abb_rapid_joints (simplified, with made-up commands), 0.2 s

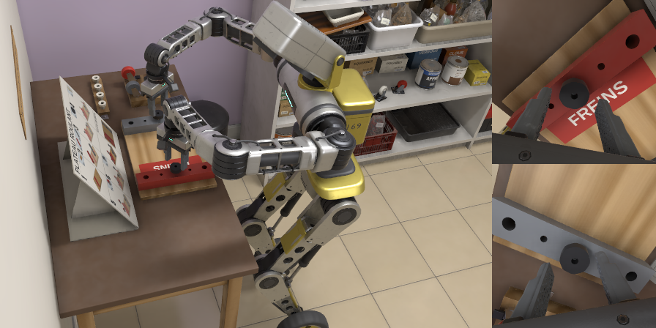R joints 85 56 -85 99 -93 91 -90, 458 -273 914, 0 0 -100, 73 68 0, 49. L joints 98 10 -101 87 -82 80 116, 437 -15 914, 0 0 -100, 65 -76 0, 52. Torso joints 378. Base. Camera 628 1261 2169, -22 -68 -70, -97 23 8
T_ROB_R: MoveAbsJ [84.7,55.6,-84.6,99.0,-92.7,91.3,-89.7], v10, fine, tool0;
T_ROB_R: g_MoveTo 49.3;
T_ROB_L: MoveAbsJ [97.6,10.3,-101.3,86.7,-81.9,80.4,115.8], v10, fine, tool0;
T_ROB_L: g_MoveTo 51.7;
Set_torso [377.9];
Set_base [0.0,0.0,0.0];

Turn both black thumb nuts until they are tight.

T_ROB_R: MoveAbsJ [83.3,55.4,-85.3,98.7,-93.8,89.7,-100.8], v80, fine, tool0;
T_ROB_L: MoveAbsJ [97.3,9.9,-103.5,86.6,-82.0,78.1,126.5], v80, fine, tool0;
Set_base [0.2,0.0,0.0];
